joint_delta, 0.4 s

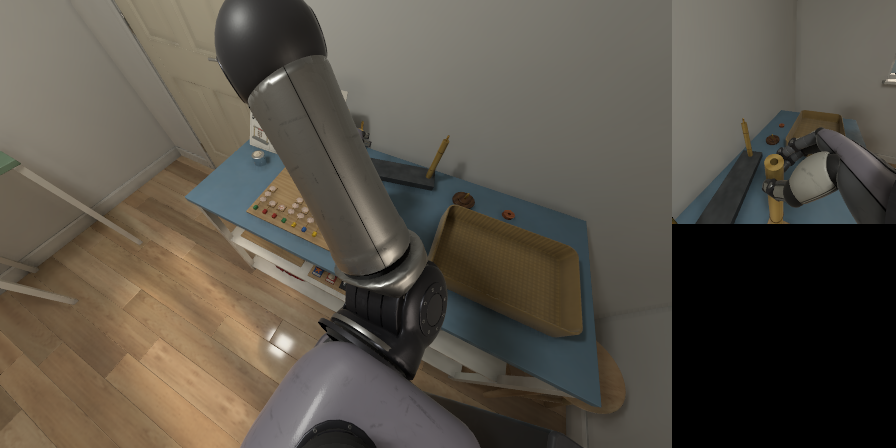R joints 141 7 -34 103 129 61 14, 335 -520 1101, 9 -76 -65, -99 -12 -1, 16, tips 12 22 105, 20 51 106, 5 52 105, -8 34 52. Torso joints 833. Base. Head -55 58. Camera 90 -58 1492, 30 -43 -85, -82 -57 0

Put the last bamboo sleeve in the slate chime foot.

R563566428412369380338485t501506499i499496499m500498499r500500500
